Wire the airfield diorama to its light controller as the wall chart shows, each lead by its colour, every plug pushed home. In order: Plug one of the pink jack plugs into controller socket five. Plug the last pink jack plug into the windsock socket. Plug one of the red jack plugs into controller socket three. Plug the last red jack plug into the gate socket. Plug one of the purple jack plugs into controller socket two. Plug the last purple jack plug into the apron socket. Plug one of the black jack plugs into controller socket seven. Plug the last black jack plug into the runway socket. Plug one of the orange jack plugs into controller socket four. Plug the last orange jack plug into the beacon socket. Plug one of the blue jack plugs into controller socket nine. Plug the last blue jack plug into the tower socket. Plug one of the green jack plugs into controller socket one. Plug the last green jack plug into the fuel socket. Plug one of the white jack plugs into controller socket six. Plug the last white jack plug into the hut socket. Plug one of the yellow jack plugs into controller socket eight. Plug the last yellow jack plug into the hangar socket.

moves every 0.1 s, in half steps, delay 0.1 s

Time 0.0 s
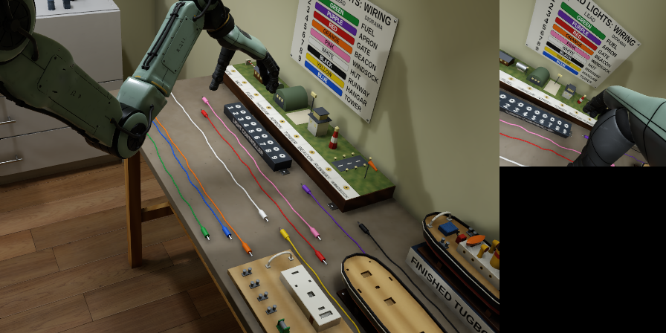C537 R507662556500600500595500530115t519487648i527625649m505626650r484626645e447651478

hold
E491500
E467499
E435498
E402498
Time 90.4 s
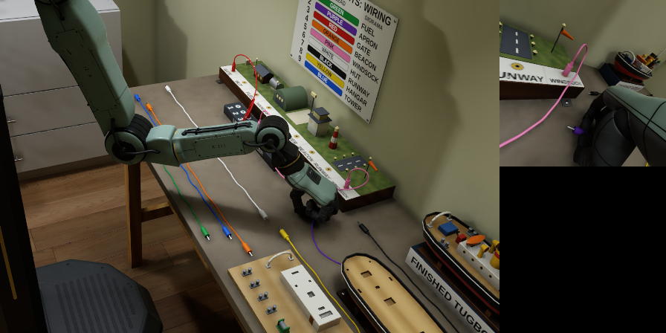C537 R559727510503600499595497470000t521544627i526566630m508552584r487548574e444690525

R495458505498498500500
R488440512496494501500t505516492m500500496r500501497
R476426522491490503500
R462418536485486504500i503484490m500501497r500501497
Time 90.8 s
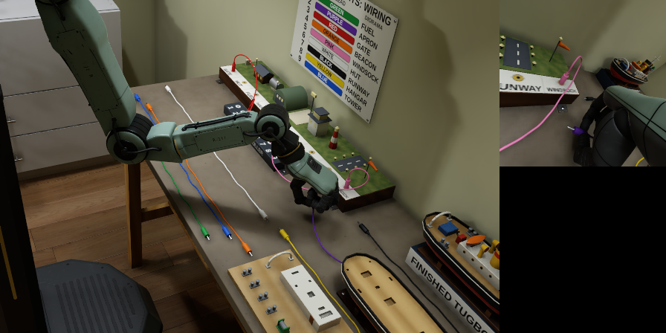C537 R558718511503600497596496472000t521544628i526566631m508552580r487549571e445690525

R447418552481482505500
R433424564481478505500
R421436572481478505500m500502499r500502499
R414448577481480503500
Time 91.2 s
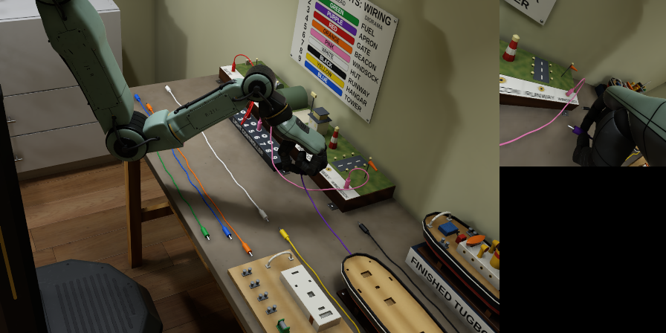C537 R545699524503598483599495487000t522544628i525566631m508553577r487550568e440692531

R412460581483482503500
R409468584487484504500
R409476584489484502500
R411484583489486502500
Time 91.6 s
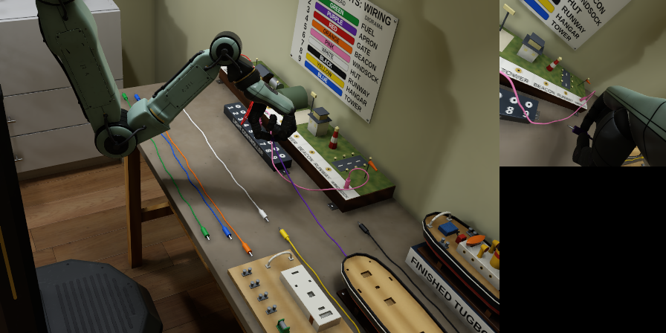C537 R525690541506596472600494501000t522544628i525566631m508554576r487552567e429694536

R414488579490488500500
R418490578492488501500
R421492574494488501500
R425496571496488501500
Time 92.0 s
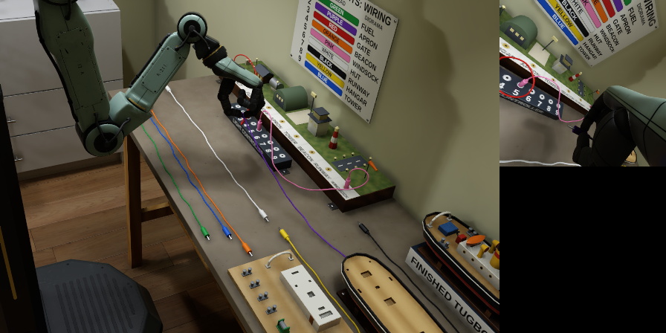C537 R509687556510593466599493511000t522544628i525566631m508554576r487552567e422695537

R428498569496488499500
R430496569494488499500
R430498569496488499500
R429498571496486497500
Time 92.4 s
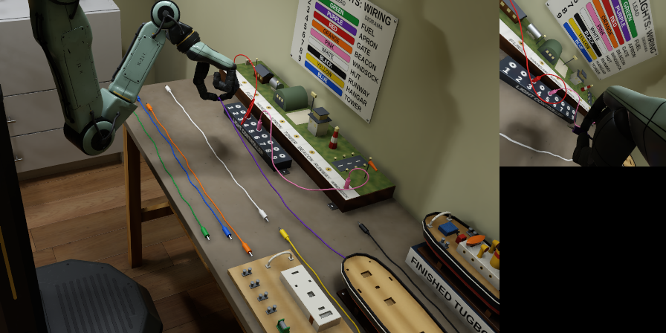C537 R493686572515591463598492520000t522544628i525566631m508554576r487552567e416696538

R429500571497486495500
R431500574497484495500
R429500575497482495500
R426500577499482494500
